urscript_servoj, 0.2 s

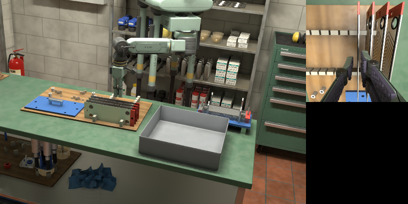R joints 20 107 93 74 73 92 -148, 546 -512 138, 0 1 -100, 81 -59 0, 15. Torso joints 602. Base. Camera 2142 -1042 870, -83 37 -42, 38 92 7
servoj([0.3517, 1.8679, 1.6276, 1.2943, 1.2702, 1.6035, -2.5864])
rq_move(224)
set_torso([0.602])
set_base([0.000, 0.000, 0.0000])

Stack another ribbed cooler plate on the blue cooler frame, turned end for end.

servoj([0.3990, 1.8617, 1.6373, 1.2481, 1.2791, 1.5978, -2.5857])
